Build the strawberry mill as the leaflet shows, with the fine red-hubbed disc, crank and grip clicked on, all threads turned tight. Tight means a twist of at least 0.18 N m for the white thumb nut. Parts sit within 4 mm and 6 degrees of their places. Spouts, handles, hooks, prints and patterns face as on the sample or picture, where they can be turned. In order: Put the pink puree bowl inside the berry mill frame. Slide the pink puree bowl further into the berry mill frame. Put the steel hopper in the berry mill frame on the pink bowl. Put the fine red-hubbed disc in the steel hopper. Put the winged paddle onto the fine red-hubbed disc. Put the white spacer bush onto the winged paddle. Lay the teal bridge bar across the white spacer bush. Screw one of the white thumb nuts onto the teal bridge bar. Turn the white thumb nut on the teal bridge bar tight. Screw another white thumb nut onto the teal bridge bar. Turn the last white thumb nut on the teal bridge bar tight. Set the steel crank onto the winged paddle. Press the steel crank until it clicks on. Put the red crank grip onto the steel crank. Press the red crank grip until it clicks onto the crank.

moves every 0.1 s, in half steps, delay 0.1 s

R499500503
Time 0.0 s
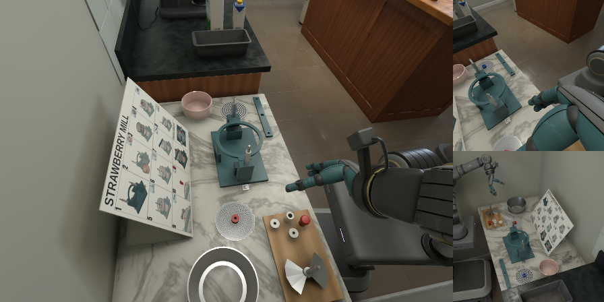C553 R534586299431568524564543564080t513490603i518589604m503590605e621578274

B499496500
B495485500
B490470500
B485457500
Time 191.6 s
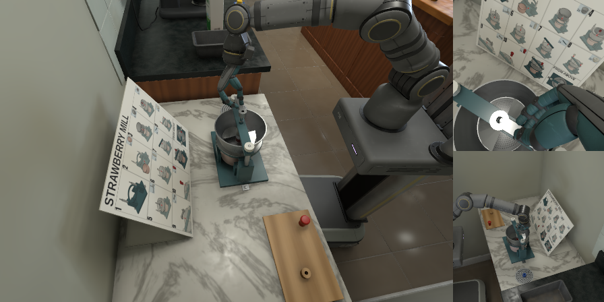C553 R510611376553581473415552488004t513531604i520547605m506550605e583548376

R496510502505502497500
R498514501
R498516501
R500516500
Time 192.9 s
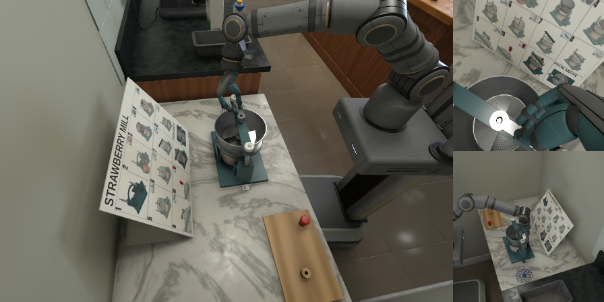C553 R509616376554581475416553490004t513531605i520546605m506550605e581550376

Rt500496499i500508500m499505499
Rt500487500i501514501m500511500
Rt500485500i501515501m500512501
R501500502t500487501i500509501m500508501
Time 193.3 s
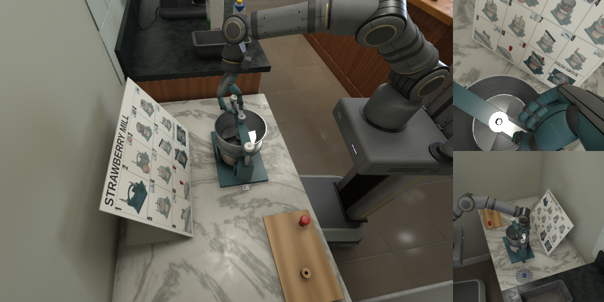C553 R509617376554581475416553490024t513522604i520558605m505559605e581550376

R501498502501500502500t500495500m500503500
R501494502504500507500
R503490501507498514500
R502482499511494526500
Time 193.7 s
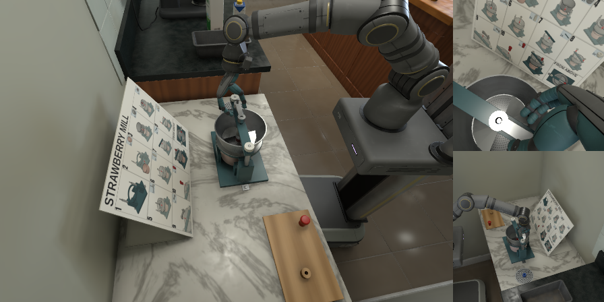C553 R509616377551583476414550491033t513517604i520562606m505562605e583548375

R505476497512492534500
R513478491515492539500
R521482485519494542500
R529490477520494544500
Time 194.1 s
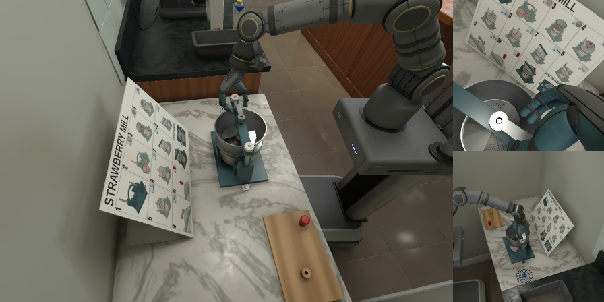C553 R510613376536592484407535490033t513517604i520562606m505562605e590542373

R535494471520494544500
R539498470519496542500
R538500472517496538500
R528508479512498530500
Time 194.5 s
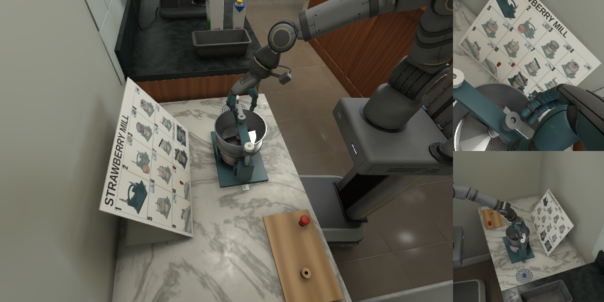C553 R515613371512599495401511490033t513517604i520562606m505562605e604531371

R518514487510498520500
R508522494
R504526498
R503528501
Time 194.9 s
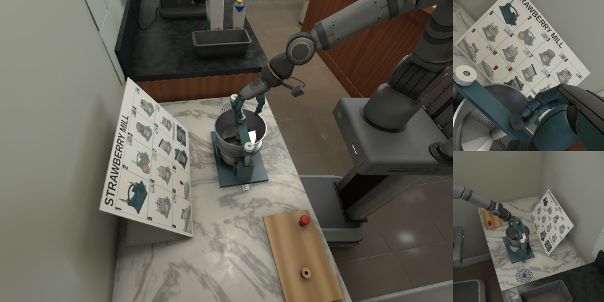C553 R518614369500600500401500490033t513517604i520562605m505562605e611528372

R501530502
hold
Rm500500501
hold
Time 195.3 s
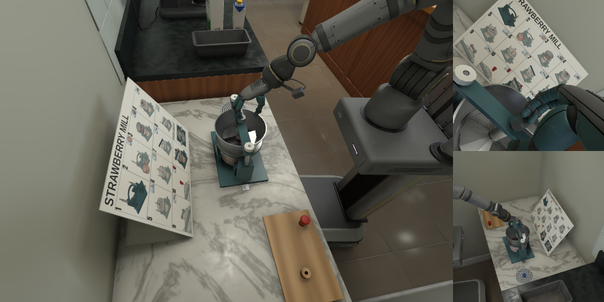C553 R517615369497600500401497490032t513517604i520561605m505561604e611528373

hold
R503516501
R503506501m500502501
R503496501m500502502
R500486500i501502501
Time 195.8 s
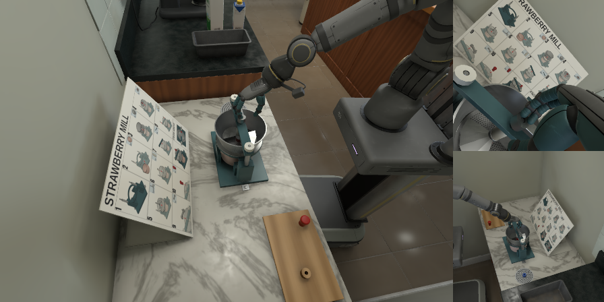C553 R518615369498600500401498490032t513517604i520561605m505562605e611528372

R488486499
R475490499499500498500i500499500e483510484
R468506498m500499499
R468520498t500503500i499495500m500495499
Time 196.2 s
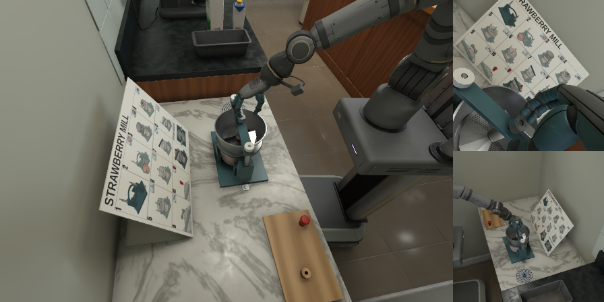C553 R516613369500600500401500490033t513517604i521563606m505563606e611528371

R478528500t500505500i500494500m500493499
R487528502i500493499
R496520500t500504500i500493499m500494499
Rt500504500i500494500m500495500
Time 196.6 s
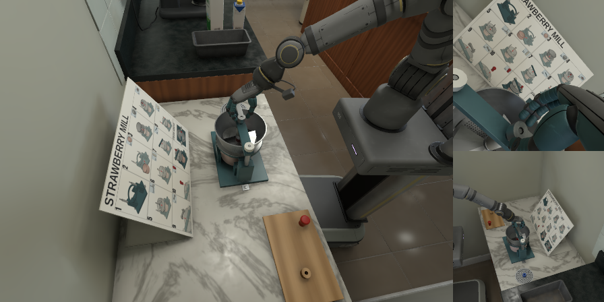C553 R512617369500600500401500489024t513520604i520556606m505557605e606531369

Rt500499500m500495500
Ri500496500m500501500
R499498503i500494500m500501500
R499496503i500494500
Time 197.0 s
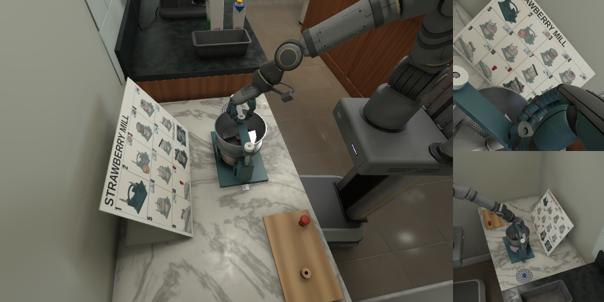C553 R512618368500600500401500489019t513520605i520550606m505553605e605531369

R501494502t500504500i500499500m500499500
R501494502t500509499i499499499m500496499
Rt501511498i499498498
Rt501510498i499494498m500495499
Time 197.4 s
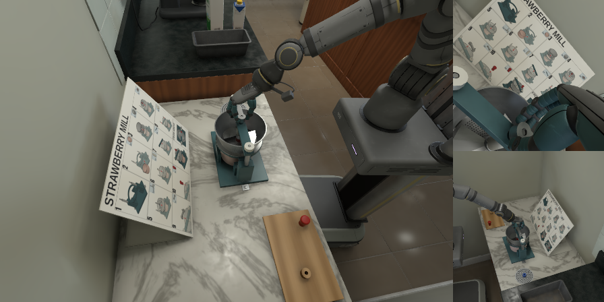C553 R512617369500600500401500489017t513521605i521549606m505553605e605531369

Rt501510497i499493497m500494498
Rt501511497i498492497
Rt501513496m499493497
Rt501514496i498492497
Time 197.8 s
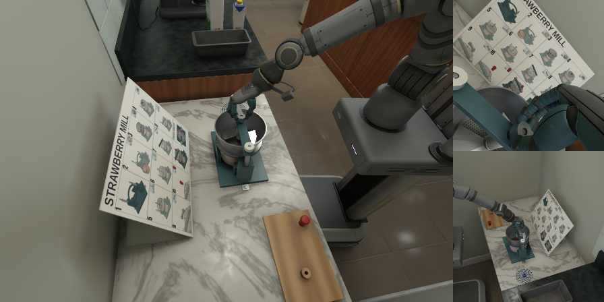C553 R512617369500600500401500489015t513522604i521548605m506552605e606531369

R500500500500504500500t501515496
R501502502500512500500
R501504502500516500500t501507499i499496499m500497499
Rt501500500i499500500m501500500
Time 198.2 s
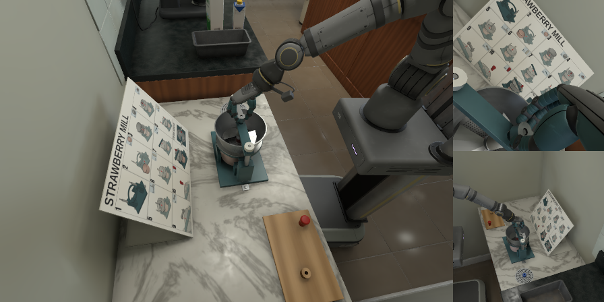C553 R512617368500600500400500492015t513522604i520548605m505551605e606531369

R499502503500508500500t500499500i500501500m500501500
Rt501499500i500502500m500502500
R499502503t500498500i500503500m500502500
Rt500498500i500503500m500503500
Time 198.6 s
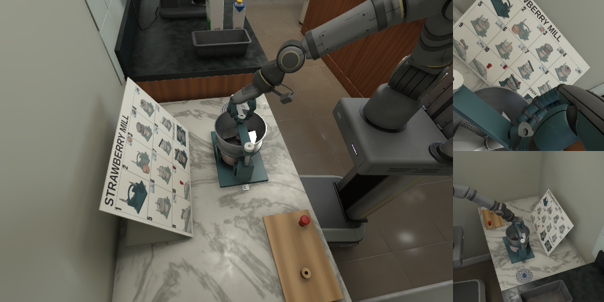C553 R512618369500600500400500498019t513520605i520550605m505553605e606532366

Rt500492500i500513500m500509500
Rt500494500m500509500
Rt500497500
Rt500501500
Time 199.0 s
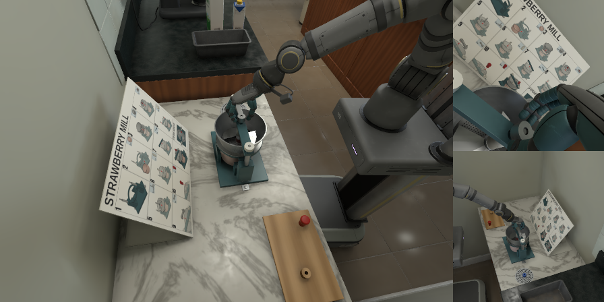C553 R512618369500600500400500498035t513514605i520561606m505562605e606532367

R500498500
R500490500
R504478498t500498500i500502500m500502500
R513462485500496500500
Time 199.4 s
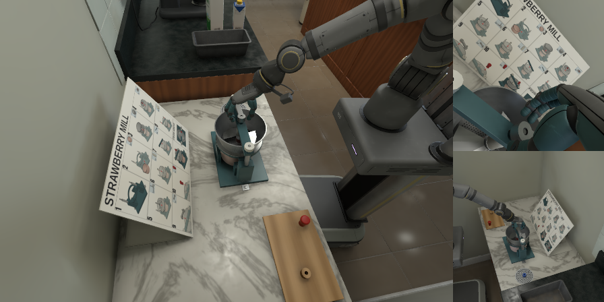C553 R512617368500600500400500498036t513515605i520564606m505564605e607531366

R526450467500492500500i500502500m500502500
R545448442500488500500
R557454422500486500500
R568476408499484498500
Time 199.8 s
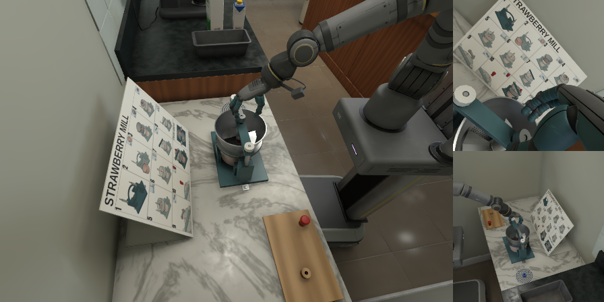C553 R518609360500600500400500492039t513513605i520565605m505565605e615528367

R572500402499482498500
R574524401499482498500
R573542404500482500500
R570556407500482500500
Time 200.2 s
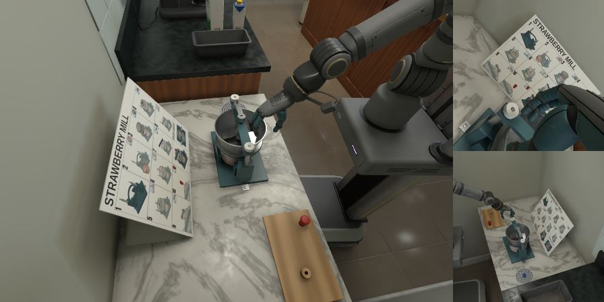C553 R529610346500600500401500483039t513513605i520565605m505566605e621526368

R567566411500484500500
R565574414500484500500
R562580418499484498500
R560584419499484498500
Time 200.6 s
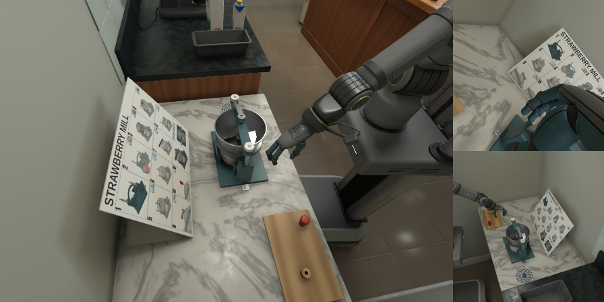C553 R542623329500600501404500473039t513513605i520565605m505566605e624528361

R559586421497486499500
R559588421498486501500
R558588424498486501500
R556586428500486500500
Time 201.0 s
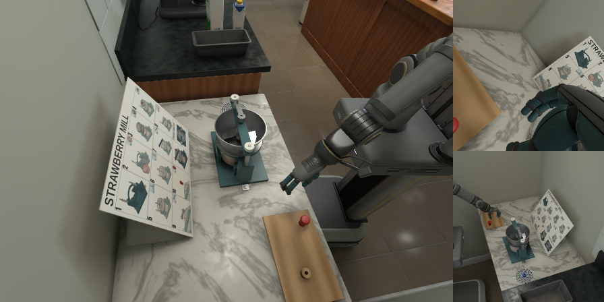C553 R550635317500600500406500466039t513513605i520565605m505566605e624531353

R550580435499488498500
R541564448499490498500
R529546463
R515526481498496501500
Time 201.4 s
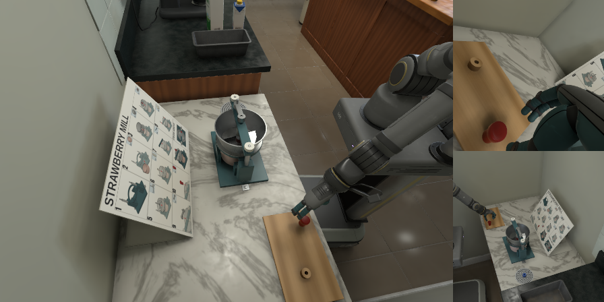C553 R559649306500600500409500459039t513513605i520565605m505566605e623539341

hold
hold
hold
hold
hold
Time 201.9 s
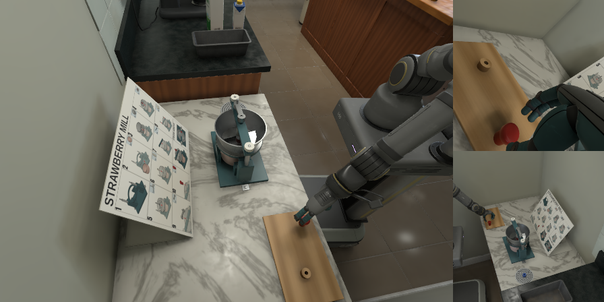C553 R560651305500600500409500458039t513513605i520565605m505566605e623540340

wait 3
R496504502
R496512502
R496524502
R498534501t500504500i500497500m500497500
R498532501t500506500i500495500m500495500
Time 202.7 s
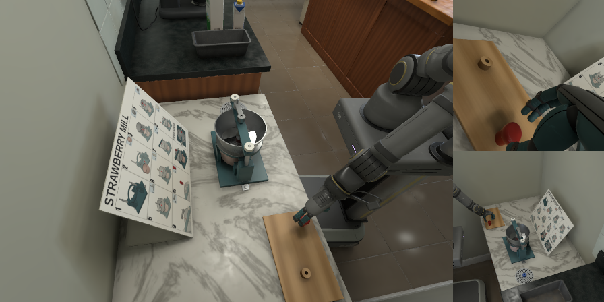C553 R560653305500600500409500458039t513513605i520565605m505565605e622541339

R498524501i500495500m500495500
R499514503t500505500i500494500m500495500
R499506503t500505500i500494500m500495500
Ri500494500m500495500
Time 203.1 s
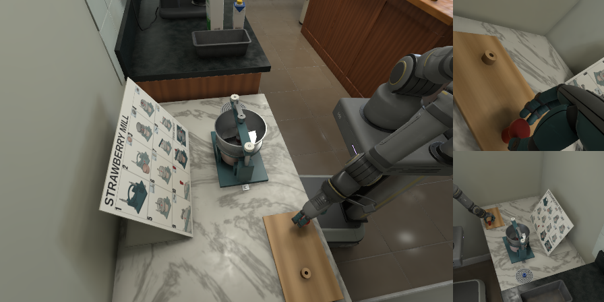C553 R560657305500600500409500459025t513520605i520558606m505559605e620544337

Rt500505500i500494500m500495500
Rt500500499i500499500m500495500
Rt500504499i499498499m500499499
Rt501509498i499496499m500498499
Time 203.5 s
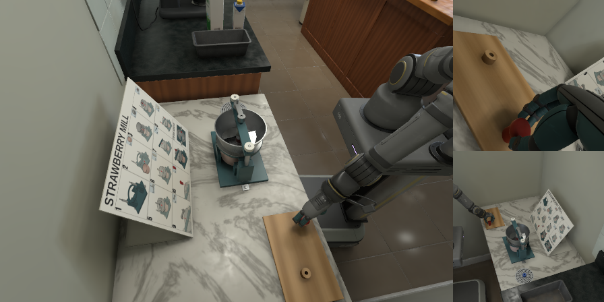C553 R560657304500600500409500458022t513520605i520555606m505555606e620544337

Rt501514497i499494498m500496498
R499496503i499493498m500495498
R499488503t501513497i499492498m500494498
R495474512
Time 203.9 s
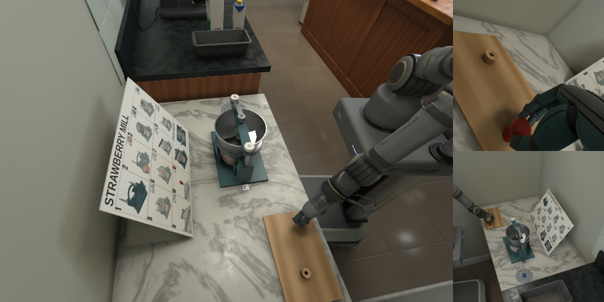C553 R560657305500600500409500459020t512522605i520555605m505555605e620544337

R486454525
R472436543
R460420563
R452412575
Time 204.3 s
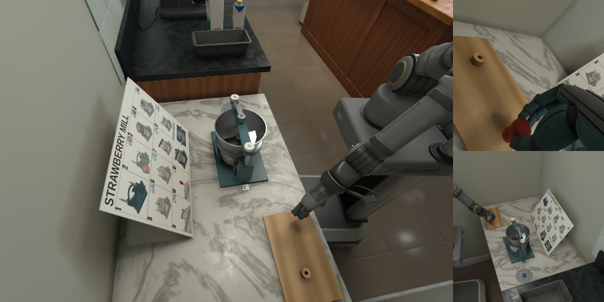C553 R556648310500600500409500459020t512522605i520555606m505555605e619537345

R448410584501500497500
R447412587
R444414588
R444416590
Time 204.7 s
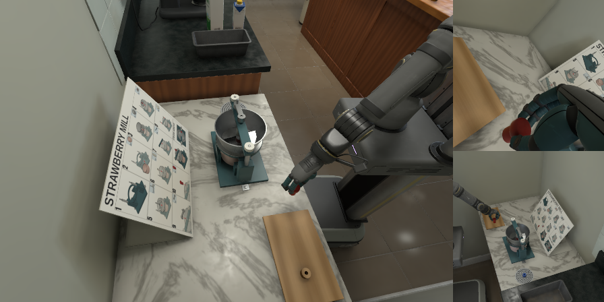C553 R548635322501600500409501458020t512522605i520555606m505555605e617530358

R442416594
R440418595
R439420597
R439424597
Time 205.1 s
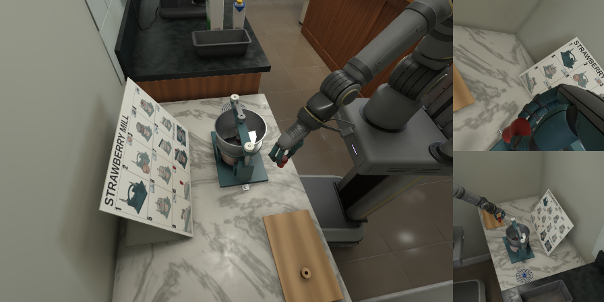C553 R539621337501600500409501458020t512522605i520555606m505555605e617526374

R440426599
R438428600
R437432603
R435440604
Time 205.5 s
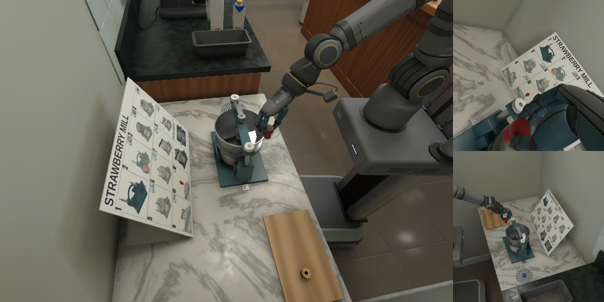C553 R529609353501600500409501458020t512522605i520555606m505555605e619525380

R435446606
R433458607
R434472609499500498500t502513496
R438490600
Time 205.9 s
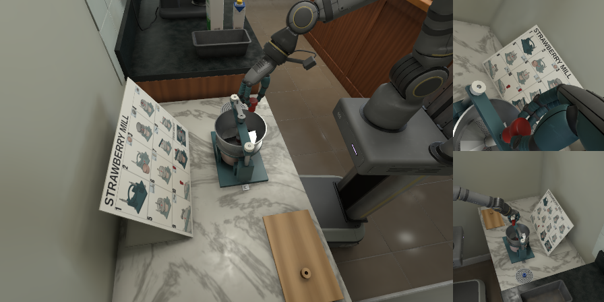C553 R518600370501600500409501458020t512522605i520555606m505555605e615526383

R450506583
R464516558
R480518532
R493514513
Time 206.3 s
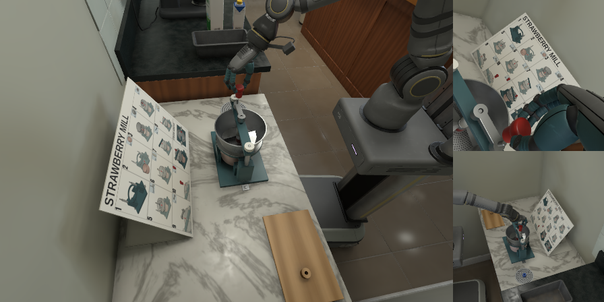C553 R510601383502600500409502458020t513522604i520555606m505555605e606530386

hold
hold
hold
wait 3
R500500500
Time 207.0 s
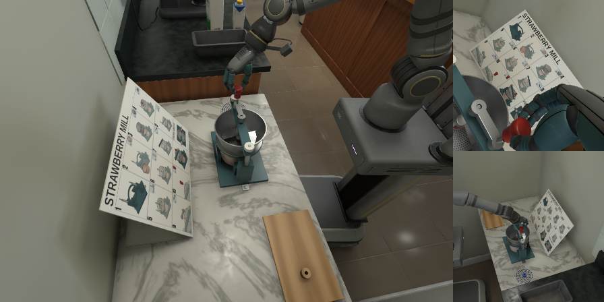C553 R509602384502600500409501458020t513522604i520555606m505555605e604530387

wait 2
R501502502
R502504504498500501500
R503508505
R503512505
R502518504e496502496
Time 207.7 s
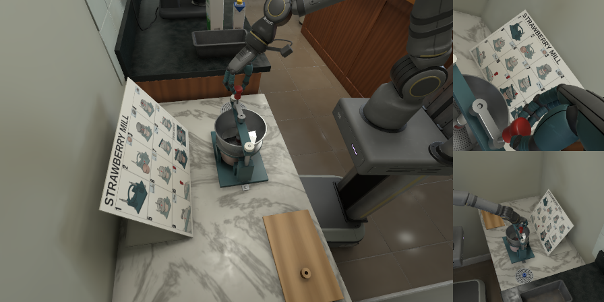C553 R510603384501600499409501458020t513522604i520555606m505555605e605530387

R501520502
R501520502
R501516502
hold
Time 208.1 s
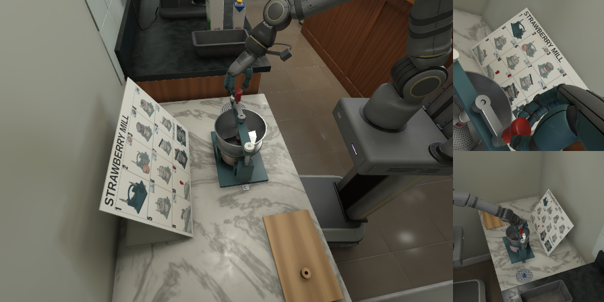C553 R510606385501600499409501458020t513522604i520555606m505555605e604531387

hold
hold
hold
R498504501
R498508501
